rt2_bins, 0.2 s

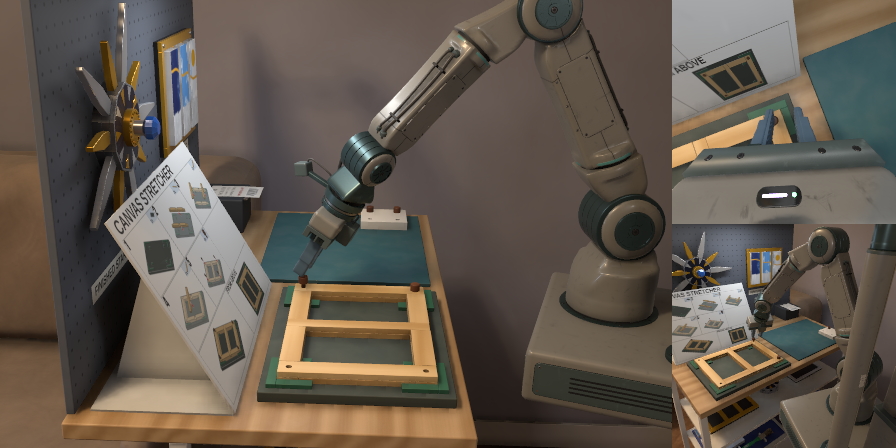R 554 191 869, 48 2 -88, 5 -100 0, 28. Camera 60 1344 1386, 33 -88 -33, -93 -36 2

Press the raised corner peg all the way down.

0 128 128 120 128 128 128 189
